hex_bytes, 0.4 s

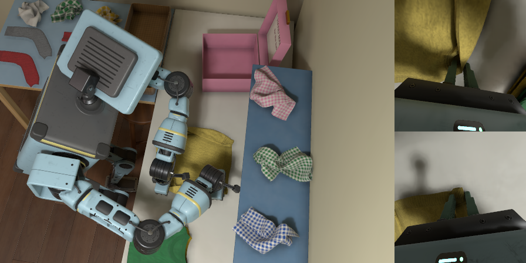R 87 1602 519, 22 97 6, -13 9 -99, 24. L -136 1604 534, 2 100 1, -22 1 -98, 17. Base. Camera 2399, -1 90 44, 100 1 0

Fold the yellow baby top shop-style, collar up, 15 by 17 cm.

7FD7AF8077F27E97FAE487FD7D07FF811804801E87800800800
